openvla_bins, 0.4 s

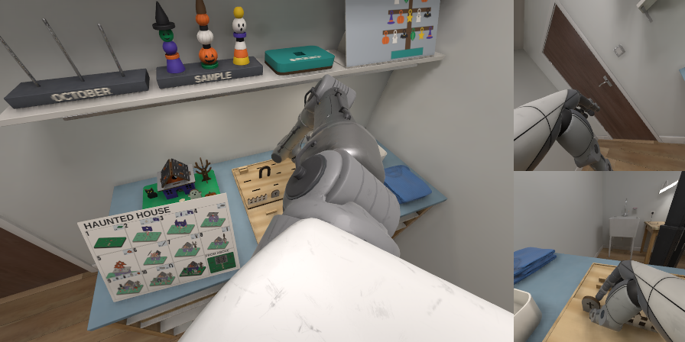R 299 37 939, 55 43 72, 32 68 -66, 8, tips 16 34 134, 17 68 135, 7 47 80, -11 43 71. L -585 456 295, -40 42 82, 75 66 2, 104, tips 9 10 133, 25 -112 135, 6 -113 135, -11 -113 131. Base. Head -58 47. Camera 1570, 0 -68 -73

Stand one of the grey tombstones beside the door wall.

129 129 128 128 128 128 6 129 132 128 128 126 128 128 128 128 128 128 128 128 128 128 128 128 128 255 128 128 128 128 128 128 128 128 128 128 128 128 128 128 128 128 128
